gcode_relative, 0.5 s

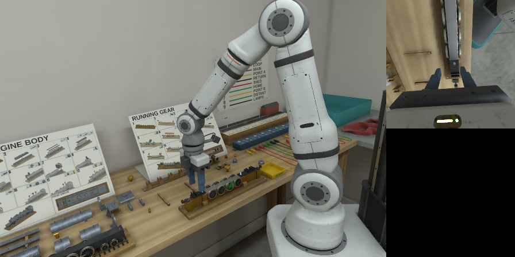R 393 -140 947, 0 0 -100, -63 78 0, 48. Base. Camera 289 590 1403, 13 -94 -33, -99 -11 -9

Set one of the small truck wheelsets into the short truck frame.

G91 G1 X4.5 Y-108.0 Z0.0 A0.2 B-0.1 C-0.5 S47.6
